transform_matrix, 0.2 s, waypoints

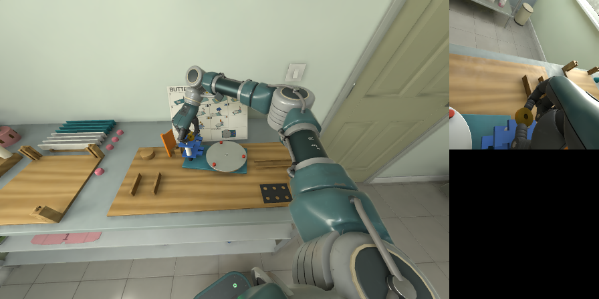R 578 -136 156, -1 0 -100, -44 90 0, 11, tips 18 29 106, 17 64 108, 7 45 63, -10 43 56, -22 42 51. Base. Head -29 46. Camera 125 -43 558, 61 -33 -72, -48 -88 0
matrix: -0.897 -0.442 -0.011 0.578 -0.442 0.897 -0.002 -0.136 0.011 0.003 -1.000 0.156; gripper: 0.011; thumb: 0.018 0.029 0.106; index: 0.017 0.064 0.108; middle: 0.007 0.045 0.063; ring: -0.010 0.043 0.056; little: -0.022 0.042 0.051
base: 0.000 0.000 0.000
head: -0.501 0.801

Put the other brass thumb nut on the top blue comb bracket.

matrix: -0.909 -0.416 -0.005 0.598 -0.416 0.909 -0.003 -0.118 0.006 0.000 -1.000 0.148; gripper: 0.000; thumb: 0.017 0.032 0.104; index: 0.019 0.057 0.105; middle: 0.007 0.044 0.063; ring: -0.010 0.044 0.056; little: -0.021 0.042 0.051
head: -0.499 0.801
